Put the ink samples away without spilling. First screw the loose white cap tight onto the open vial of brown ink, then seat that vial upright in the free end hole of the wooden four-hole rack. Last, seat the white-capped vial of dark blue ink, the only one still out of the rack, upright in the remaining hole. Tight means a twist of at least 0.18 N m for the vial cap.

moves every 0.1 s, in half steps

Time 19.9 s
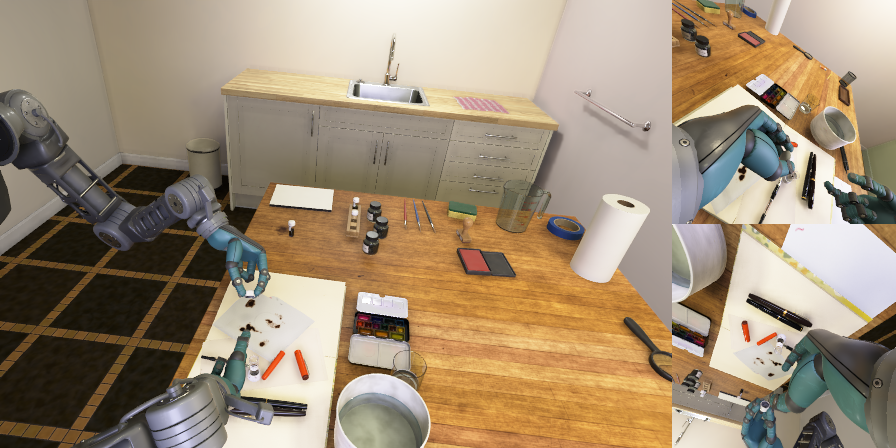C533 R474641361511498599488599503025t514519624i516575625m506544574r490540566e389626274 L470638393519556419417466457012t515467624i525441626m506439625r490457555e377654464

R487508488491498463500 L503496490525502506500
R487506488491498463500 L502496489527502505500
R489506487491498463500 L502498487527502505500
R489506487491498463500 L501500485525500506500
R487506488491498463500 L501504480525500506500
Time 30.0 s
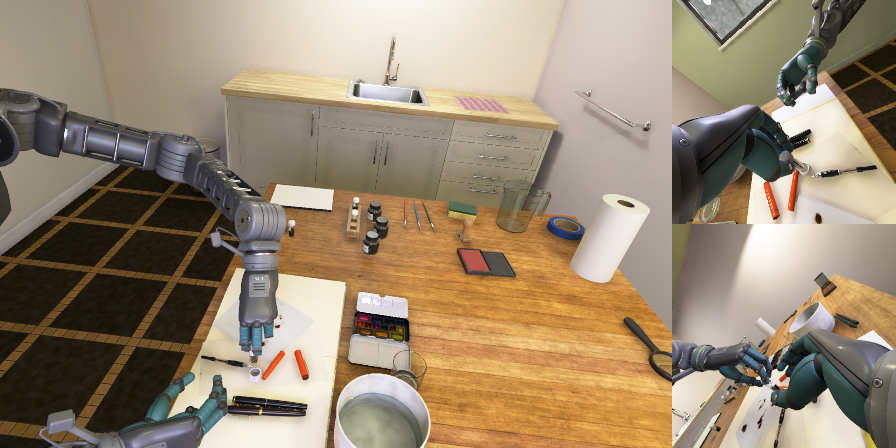C533 R460649349519515597598500481031t515524625i524570626m506569625r490540566e348637264 L475653375500600499487501599011t515467624i524442625m505439625r490457555e418606470

R505494513504500499500 L494488508500462500500
R503496514504500501500 L494488508500460500500
R503496514504500501500 L495490510500460500500
R503496514506500498500 L497488510500460500500
R503494514506500498500 L496490512500462500500e498484518
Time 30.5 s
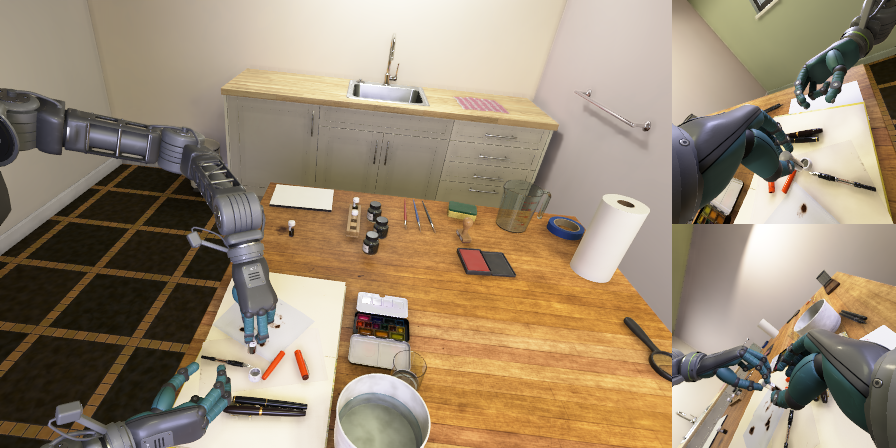C533 R461647353518510598598500481031t515524625i524570626m506569625r490540566e349640267 L473650378500600500450500587011t515467624i524442625m505439625r490457555e416604477

R501496515506500500500 L495490510501462502500e498486513
R502494512504500499500 L495490510501460502500
R502496512504500499500 L494488508500460500500
R503496514506500498500 L495488510500462500500
R504496516506500500500 L495488510500462500500
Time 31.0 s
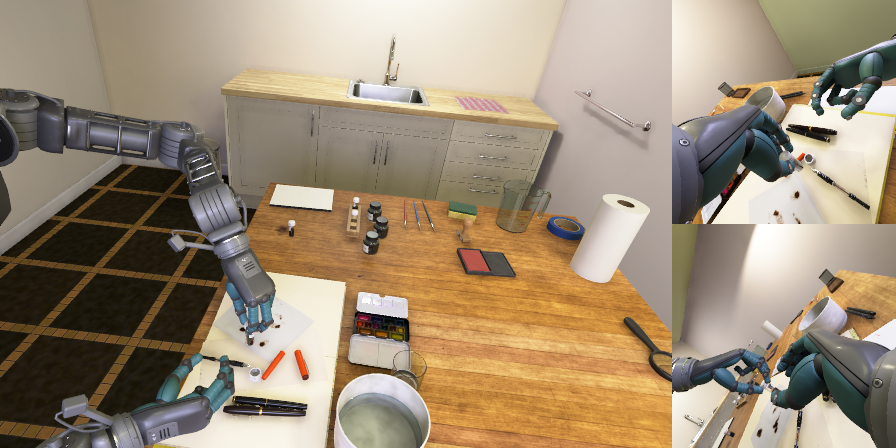C533 R461646357518506598598500482031t515524625i524570626m506569625r490540566e349644271 L472647380500600500426500567011t515467624i524442625m505439625r490457555e415602480

R504494516506500500500 L495490510500460500500
R502494512504500499500 L496490508500460500500
R503496514504502499500 L495490510501462502500
R502496518504500499500 L495488510501462502500
R503496520504500499500e504514518 L495488510500460500500
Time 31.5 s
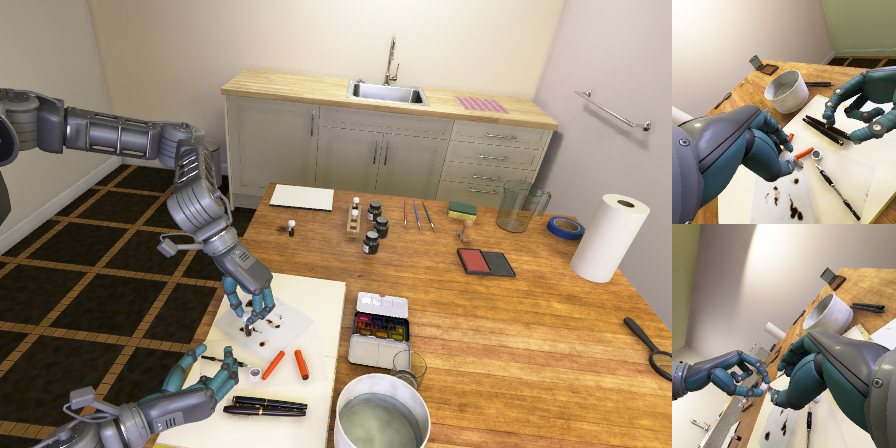C533 R462645361519501598598500481031t515524625i524570626m506569625r490540566e350646274 L471644383499600500406500534011t515467624i524442625m505439625r490457555e416602478

R504498522e508512516 L495490510500460500500
R505500526e517502507 L495490510500462500500
R506498528e525494499 L497488510500462500500
R506500530e524496502 L497488510502462499500
R506500530e515506514 L495490510503462501500
